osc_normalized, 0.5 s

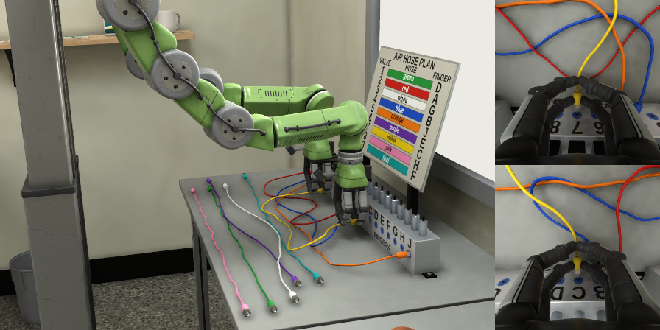R 582 -131 847, 0 0 -100, 1 100 0, 0, tips 19 -6 144, 18 4 143, -18 11 145, -18 -12 145. L 586 124 847, 0 0 -100, 1 100 0, 0, tips 19 6 145, 18 -6 145, -18 -11 146, -18 11 146. Base. Camera 26 -1530 1429, 20 94 -28, 97 -22 -4

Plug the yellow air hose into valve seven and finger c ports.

[0.050, 0.003, 0.001, 0.000, 0.000, 0.000, 1.00, 0.000, 0.000, 0.000, 0.000, 0.000, 0.000, 0.000, 0.000, 0.000, 0.000, 0.000, 0.000, 0.053, -0.002, 0.000, 0.000, 0.000, 0.000, 1.00, 0.000, 0.000, 0.000, 0.000, 0.000, 0.000, 0.000, 0.000, 0.000, 0.000, 0.000, 0.000, 0.000, 0.000, 0.000]
